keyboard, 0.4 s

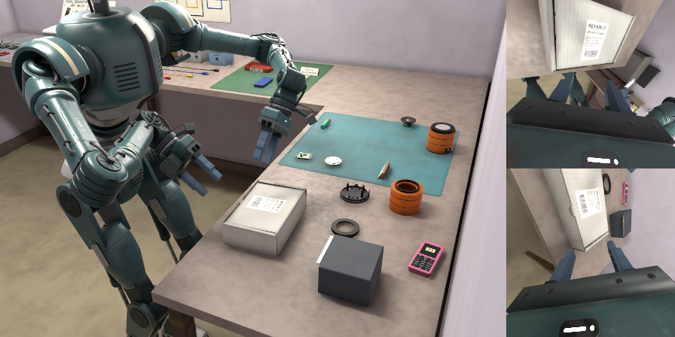R -136 596 983, 71 63 -31, 58 -77 -25, 60. L -2 576 1071, -39 81 -45, -34 -58 -74, 60. Base. Camera 738, -2 49 87, 100 5 0

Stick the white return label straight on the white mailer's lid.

L> d1 r2 w1 x1
